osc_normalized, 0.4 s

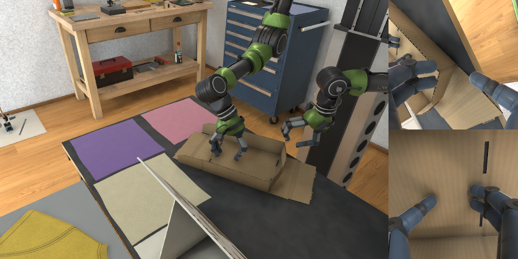R 497 -8 19, 0 0 -100, 55 -83 0, 46, tips 0 -32 145, 12 31 146, -12 31 146. L 303 79 50, 50 -32 -81, -69 43 -59, 40, tips 0 29 130, 12 -28 131, -12 -27 130. Base. Camera 962 540 617, -43 -70 -58, -86 51 1

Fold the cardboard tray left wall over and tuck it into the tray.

[0.000, 0.000, 0.000, 0.000, 0.000, 0.000, 0.18, 0.000, 0.000, 0.000, 0.000, 0.008, -0.001, 0.000, 0.000, 0.000, -0.112, 0.223, -0.070, -0.011, 0.004, -0.223, 0.37, 0.000, 0.000, 0.000, 0.000, 0.000, 0.000, 0.000, 0.000, 0.000, 0.000, 0.000, 0.000]
